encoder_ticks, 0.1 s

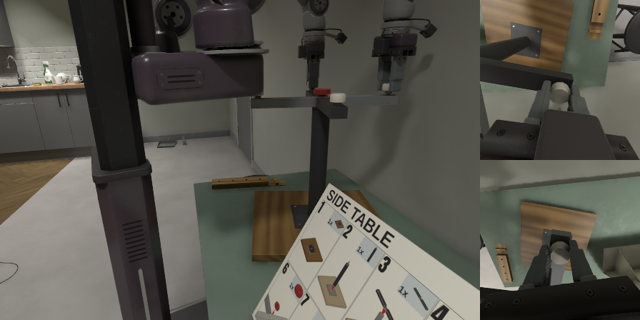R joints -4 34 21 79 0 46 -167, 517 -161 402, -1 0 -100, -17 -99 0, 31. L joints -17 25 27 89 0 39 167, 456 70 403, 0 0 -100, 49 87 0, 31. Torso joints 797. Base. Camera -174 -700 478, 41 86 -32, 90 -44 -4
2007,2438,2292,2945,2047,2569,151,31,1858,2329,2360,3056,2051,2494,3946,31,797,0,0,2048

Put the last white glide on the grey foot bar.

2008,2442,2294,2944,2048,2564,149,26,1858,2332,2362,3055,2051,2489,3946,26,796,0,0,2048
